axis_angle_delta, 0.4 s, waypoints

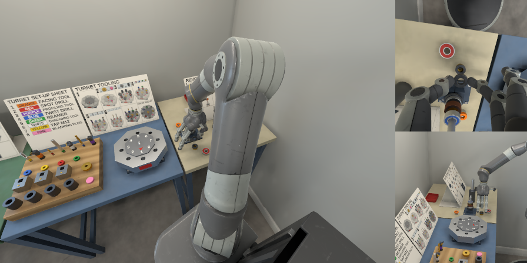R 466 -222 942, 1 4 -100, 18 98 4, 28, tips 0 -27 175, 30 98 175, 0 24 178, -30 94 176. Base. Head -37 46. Camera 4 108 1585, 55 -42 -72, -61 -80 0

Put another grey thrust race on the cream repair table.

position: -0.4 0.1 -5.0; rotation: -0.50 -0.74 0.46 0.3; gripper: 1.3; thumb: 0.0 0.8 -0.3; index: 0.0 0.0 0.0; middle: 0.0 -1.3 -0.5; ring: 0.0 0.0 0.0
